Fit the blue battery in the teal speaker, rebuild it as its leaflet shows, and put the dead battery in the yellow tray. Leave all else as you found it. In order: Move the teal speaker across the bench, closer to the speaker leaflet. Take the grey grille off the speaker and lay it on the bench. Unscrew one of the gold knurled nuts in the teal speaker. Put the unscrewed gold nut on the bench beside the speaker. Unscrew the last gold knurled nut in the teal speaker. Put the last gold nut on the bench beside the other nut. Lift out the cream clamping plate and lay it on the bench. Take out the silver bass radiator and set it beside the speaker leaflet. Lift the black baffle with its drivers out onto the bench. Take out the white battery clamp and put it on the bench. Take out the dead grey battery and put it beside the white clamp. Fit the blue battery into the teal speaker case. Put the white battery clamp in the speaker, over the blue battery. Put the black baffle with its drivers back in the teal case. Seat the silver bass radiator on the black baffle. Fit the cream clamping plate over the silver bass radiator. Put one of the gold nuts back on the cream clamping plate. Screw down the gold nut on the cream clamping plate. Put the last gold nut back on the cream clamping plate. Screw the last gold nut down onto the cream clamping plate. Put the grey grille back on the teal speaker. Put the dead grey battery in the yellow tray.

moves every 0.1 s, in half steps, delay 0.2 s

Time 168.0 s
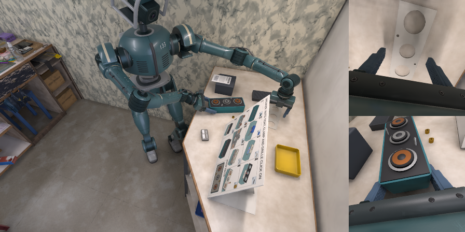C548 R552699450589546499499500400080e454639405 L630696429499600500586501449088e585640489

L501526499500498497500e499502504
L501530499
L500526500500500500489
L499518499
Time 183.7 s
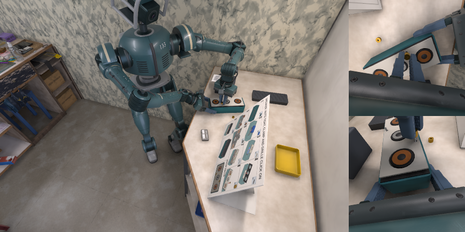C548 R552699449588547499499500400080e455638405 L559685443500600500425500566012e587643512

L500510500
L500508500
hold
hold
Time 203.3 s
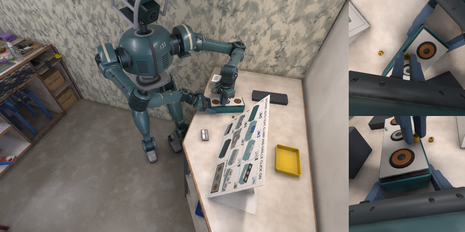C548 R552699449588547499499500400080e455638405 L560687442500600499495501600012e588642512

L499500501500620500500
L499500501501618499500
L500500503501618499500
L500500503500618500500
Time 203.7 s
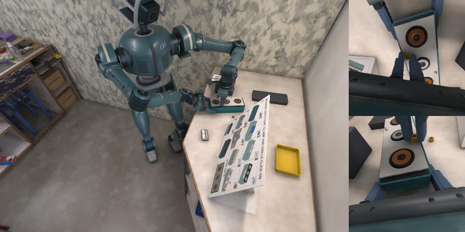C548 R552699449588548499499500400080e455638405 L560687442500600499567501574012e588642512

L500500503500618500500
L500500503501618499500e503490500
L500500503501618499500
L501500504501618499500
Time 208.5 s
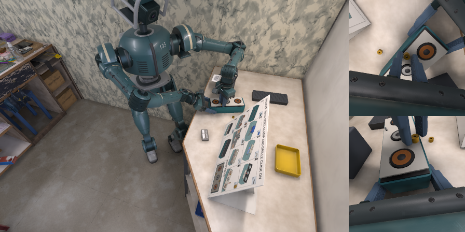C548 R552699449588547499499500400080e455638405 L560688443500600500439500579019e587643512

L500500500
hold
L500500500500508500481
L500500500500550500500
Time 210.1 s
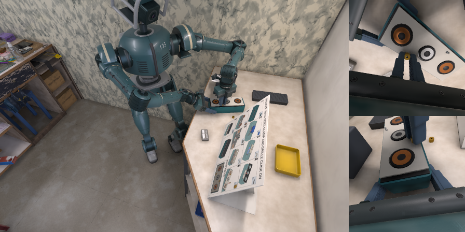C548 R552699450588548499499500400080e455638405 L559688442500600499599500517012e588641512

L500500503501618499500
L501500504501618499500
L503500503499618499500e501488501
L503500503499618499500
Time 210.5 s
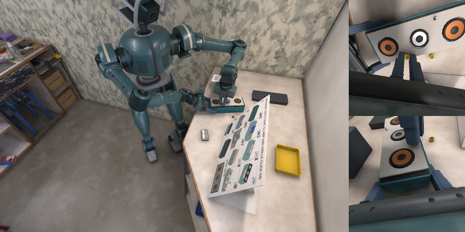C548 R552699450588548499499500400080e455638405 L559688442499600500575500434012e588641512

L503500503499612499500
L503500500500586497500
L503500500500556497500
L503500500500542500500
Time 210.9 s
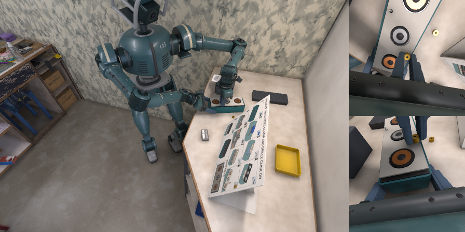C548 R552699450588548499499500400080e455638405 L559688442499600499500499400012e588639512

L503500500500540500500
L503500500499540499500
L503500500499538499500
L503500500499538499500
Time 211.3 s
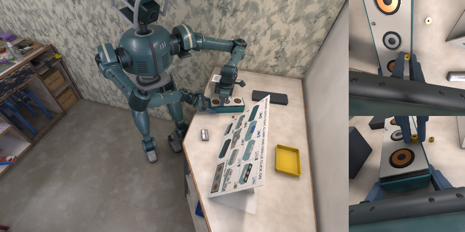C548 R552699450588547499499500400080e455638405 L559688443499600500464499407012e588639512

L503500500500540500500
R500500500500500500500 L500500500500490500500
hold
hold
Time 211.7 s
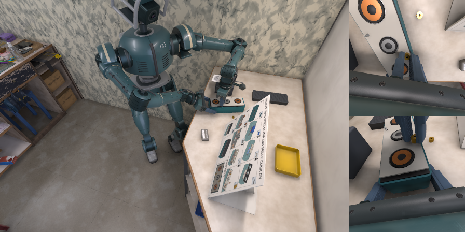C548 R552699449588548499499500400080e455638405 L559688443499600500445499417012e588639512

hold
hold
L500500500500522500500
L500500500500544500500
L500500500500552500500
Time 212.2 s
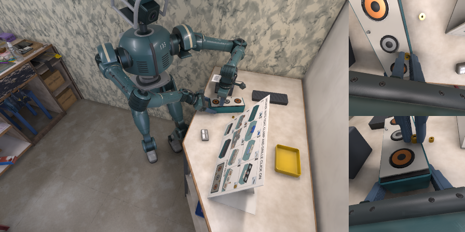C548 R552699449588548499499500400080e455637405 L559688443499600499453499412012e588639512

L500500500500494500500
hold
hold
hold
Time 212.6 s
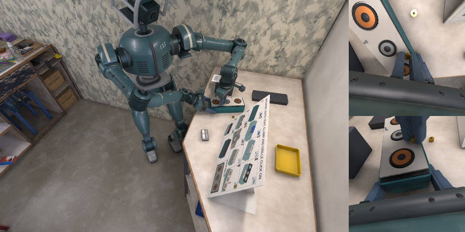C548 R552699449588548499499500400080e455637405 L559688443499600500443499418012e588639512

hold
L500500500500500500510
hold
hold
hold
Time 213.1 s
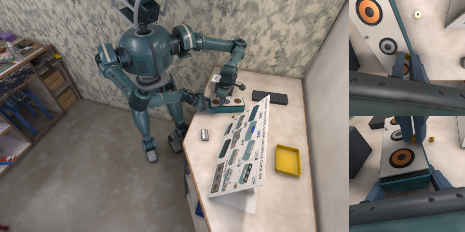C548 R552699449588548499499500400080e455637405 L559688443499600500443499418018e588639512

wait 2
L500498500
L500484500
L501466499500494500504
L504460493500460500500
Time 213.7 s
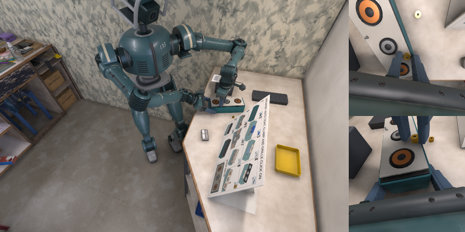C548 R552699449588548499499500400080e455637405 L559687443499600500443499418022e588639512

L510462485500420500500
L517472472500400500500
L522486462501396499500
L525500459501394501500
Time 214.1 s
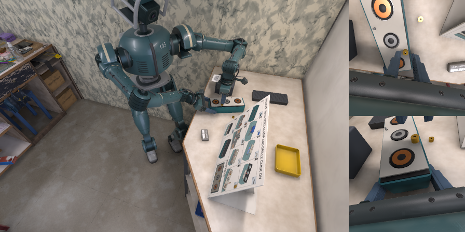C548 R552699449588548499499500400080e455637405 L561678439500600499490499400026e588638509

L528510462500394500500
L529522472500396500500
L529534481500396500500e497508494
L528542489500402500500
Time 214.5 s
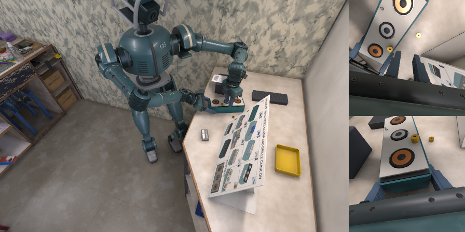C548 R552699449588548499499500400080e455637405 L567679432500600500557500418026e587641502

L528548495500412500500
L525554500500446500500
L521554502500480500500
L513536502
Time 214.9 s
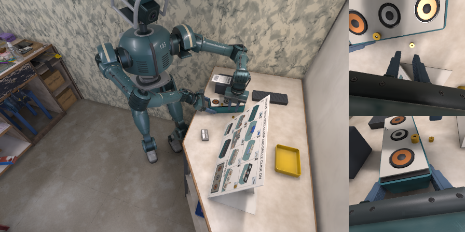C548 R552699449588548499499500400080e455637405 L573691430500600500597500474026e587644504

hold
hold
hold
L499514499
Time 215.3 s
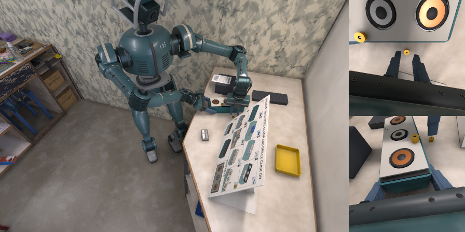C548 R552699449588548499499500400080e455637405 L575696430500600500597500476026e586645505

L499528499
L499530499
L499524499500500500494
L500516500
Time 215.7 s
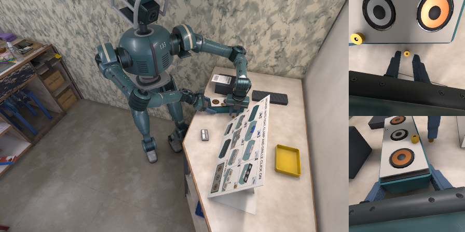C548 R552699449588548499499500400080e455637405 L575700430500600500597500476026e586647504

hold
hold
L500500500500500500489
hold
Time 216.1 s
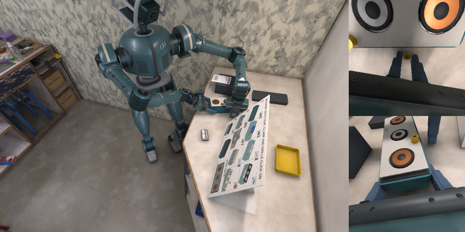C548 R552699449588548499499500400080e455637405 L575702430500600500597500476020e586648504

L500502500
hold
L500502500500500500496
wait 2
L500492500
L500482500500494500500
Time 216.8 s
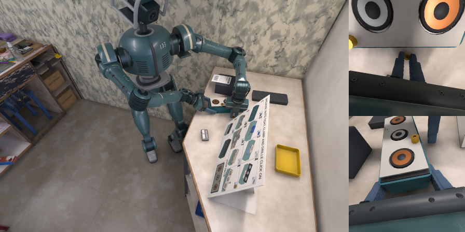C548 R552699449588548499499500400080e455637405 L575702430500600500597500476012e586648504

L500466500500458500500
L500454503500422500500
L500448503500406500500
L500448503500404500500
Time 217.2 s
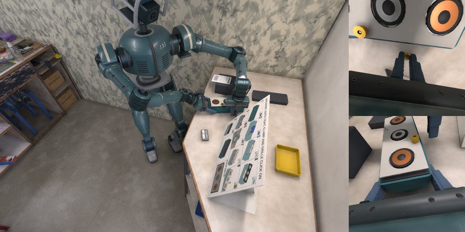C548 R552699449588548499499500400080e455637405 L575695430500600500600500506012e586646504

L500448503500402500500e504484496
L501450507500402500500
L501458521500402500500
L502468534500402500500
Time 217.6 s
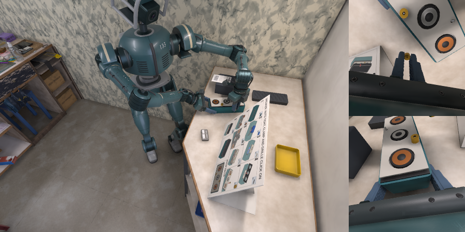C548 R552699449588548499499500400080e455637405 L575684431501600500570500572012e587643504

L503480544501402501500
L501490550500402503500
L500496552500404500500
L500500552500404500500
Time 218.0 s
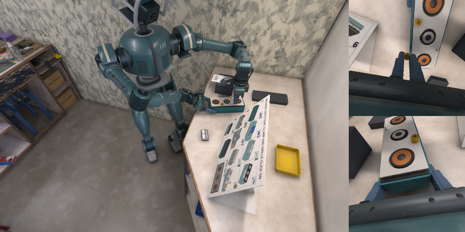C548 R552699449588548499499500400080e455637405 L575679440500600500503500600012e588641512

L502504551500402500500
L502506551501402501500
L501512547501406501500
L501518538500418500500
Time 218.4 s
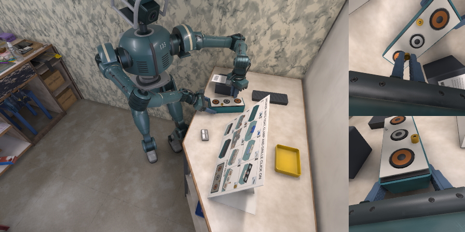C548 R552699449588548499499500400080e455637405 L576680451500600500435500576012e588635525

L501518521500450500500
L498518507
L500514500
L500510500
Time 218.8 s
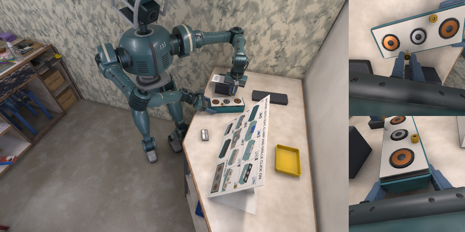C548 R552699449588548499499500400080e455637405 L575684457500600500411500545012e587630531

hold
L500502500
hold
hold
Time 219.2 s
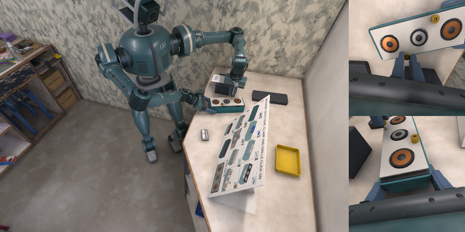C548 R552699449588548499499500400080e455637405 L575685457500600500411500545012e587631531

hold
L500502500
L500504500
L500506500
L500506500
L500508500
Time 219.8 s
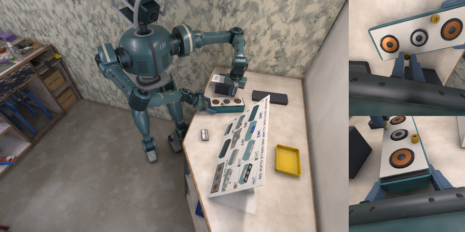C548 R552699449588548499499500400080e455637405 L576686456500600500411500545012e587631531

L500510500
L500508500
L500502500
hold
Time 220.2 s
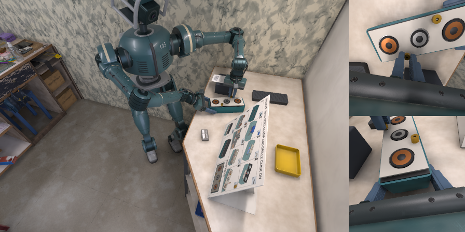C548 R552699449588548499499500400080e455637405 L575687457500600500411500545012e587631531

hold
L500502500499550499500
L500500500500600500500
L500500500500618500500
L500500500500618500500
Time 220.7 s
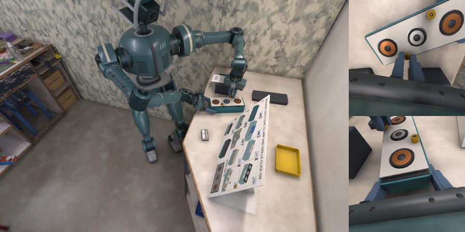C548 R552699449588548499499500400080e455637405 L575687456500600500433500574012e587631531

L500500500500618500500
L499500501500618500500
L499500501500618500500
L499500501500618500500
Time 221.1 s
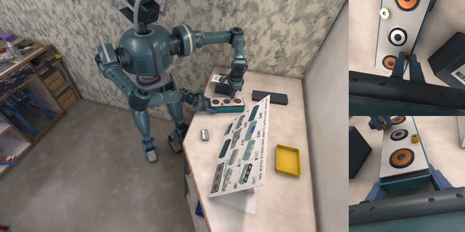C548 R552699449588548499499500400080e455637405 L576687456500600500516500599012e586631531

L499500501500618500500
L500500503501618499500
L501500501501618499500
L501500501501618499500
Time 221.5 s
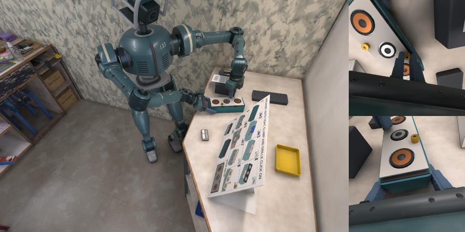C548 R552699450588548500500500400080e455637405 L575687456500600499587500549012e586631531

L501500501501618499500
L501500501501618499500
L501500501501618499500e501494499
L501500501501618499500
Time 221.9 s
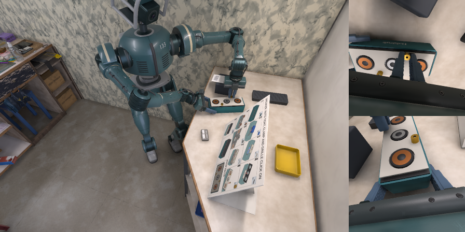C548 R552699450588548500499500400080e455637405 L575687456500600500593500463012e586631531

L503500500500618500500
L503500500500618500500
L503500500499618499500
L503500500499618499500
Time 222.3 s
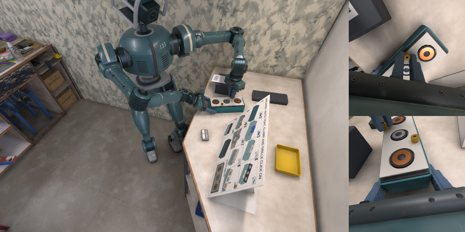C548 R552699450588548499499500400080e455637405 L575687457500600500529500404012e587630531

L503500500499618499500
L503500500499618499500
L503500500499618499500
L501500499499618499500
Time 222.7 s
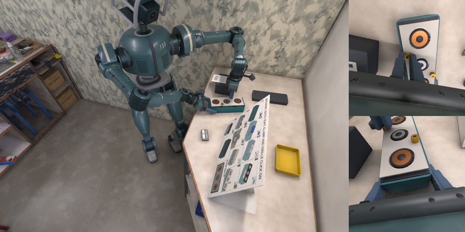C548 R552699450588548499499500400080e455637405 L575687457500600500444500417012e587630531

L501500499499618499500
L501500499500610500500
L501500499500568500500
L501500499500524500500
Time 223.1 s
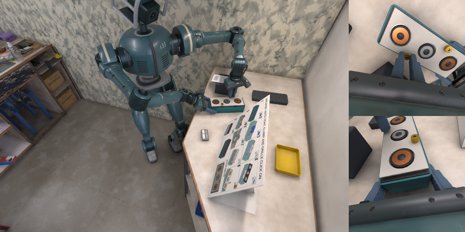C548 R552699450588548499499500400080e455637405 L575687457500600500401500490012e587630531

hold
hold
L500500500499450499510
L500500500499400499507
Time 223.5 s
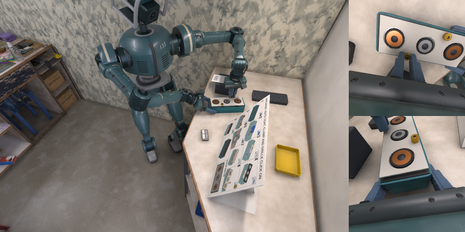C548 R552699450588548499499500400080e455637405 L575687457500600500400500501012e587630531

L500500500500382500500
L500500500500382500500
L500500500500382500500
L500500500500382500500
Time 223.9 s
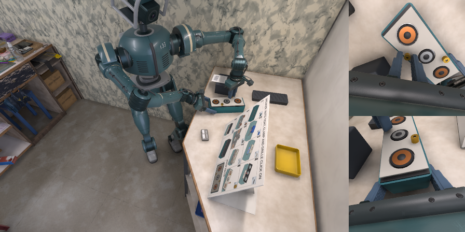C548 R552699449588548499499500400080e455637405 L576687457500600500431500428019e586630531

L500500500501382501500
L500500500501382501500
L499500499500382500500
L499500499500382500500
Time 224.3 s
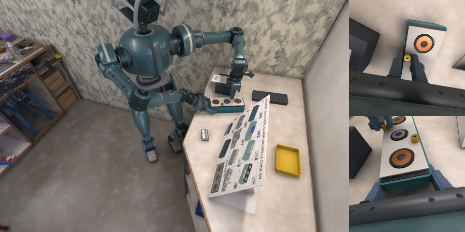C548 R552699449588548499499500400080e455637405 L576687457500600500524500403019e586631531

L500500500500382500500
L500500500500382500500
L500500500500382500500e501494499
L500500500500382500500
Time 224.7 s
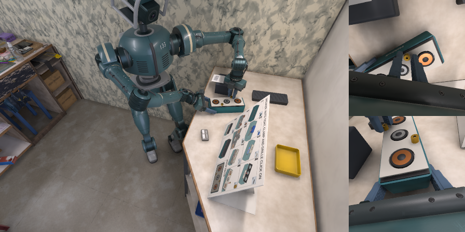C548 R552699449588548499499500400080e455637405 L576687457500600500586500448019e586631531

L500500500500382500500
L499500501500382500500
L500500500500382500500
L500500500500382500500
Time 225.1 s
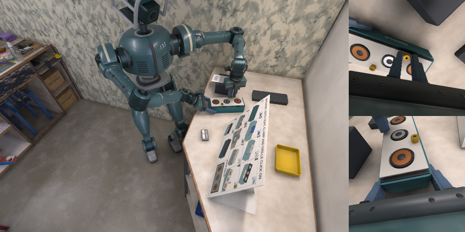C548 R552699449588548499499500400080e455637405 L575687457500600500594500534019e587630531

L500500500500382500500
L500500500499382501500
L500500500499382501500
L500500500500382500500
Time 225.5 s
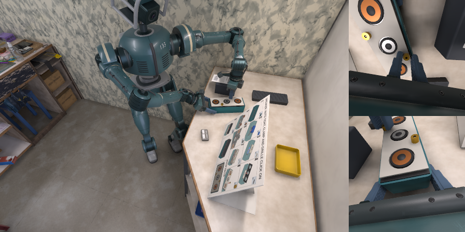C548 R552699449588548499499500400080e455637405 L575687457500600500532500595019e587631531

L500500500500382500500
L500500500500382500500
L500500500500382500500
L500500500500390500500
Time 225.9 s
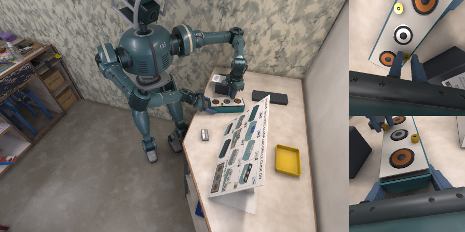C548 R552699449588548499499500400080e455637405 L575687457500600500437500578019e587631531

L500500500500432500500
L500500500500476500500
hold
hold
